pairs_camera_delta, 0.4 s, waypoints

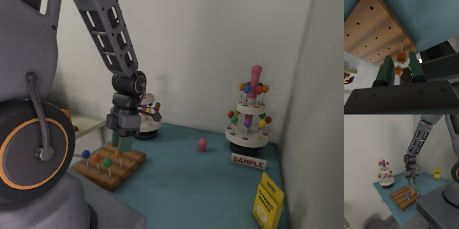R -151 91 524, -18 96 21, 63 27 -73, 31. Base. Camera 385, -1 -93 -36

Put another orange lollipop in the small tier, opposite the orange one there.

position x=+1 y=+24 z=+9 | base forward=+0 left=+0 turn_left=+0.0
